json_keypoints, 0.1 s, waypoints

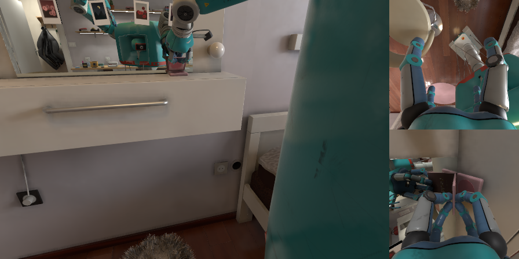R 536 -660 229, 54 -54 -64, 18 82 -54, 9, tips 0 -12 120, 10 0 119, 0 10 119, -11 0 119. L 353 -31 395, 0 0 -100, 0 -100 0, 126, tips 0 73 123, 73 0 123, 0 -73 123, -73 0 123. Camera 123 -80 264, 46 -79 -40, -86 -51 0
{"right": {"points": [471.3, -594.7, 306.1, 533.7, -671.6, 236.9, 538.9, -647.6, 221.0], "thumb": [0.0, -12.4, 120.1], "index": [9.9, 0.0, 119.2], "middle": [0.0, 10.3, 118.9], "ring": [-11.5, 0.0, 119.0]}, "left": {"points": [353.6, -30.6, 514.7, 353.5, -103.7, 394.7, 353.4, 42.4, 394.7], "thumb": [0.0, 72.7, 123.1], "index": [72.8, 0.0, 123.1], "middle": [0.0, -72.8, 123.1], "ring": [-72.8, 0.0, 123.1]}}

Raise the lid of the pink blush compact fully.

{"right": {"points": [471.4, -595.0, 311.8, 532.5, -666.7, 236.8, 535.7, -650.1, 226.2], "thumb": [0.0, -10.7, 119.4], "index": [5.9, 0.0, 118.2], "middle": [0.0, 7.0, 118.3], "ring": [-7.5, 0.0, 118.1]}, "left": {"points": [353.4, -30.9, 515.0, 353.3, -104.0, 395.0, 353.3, 42.1, 395.0]}}
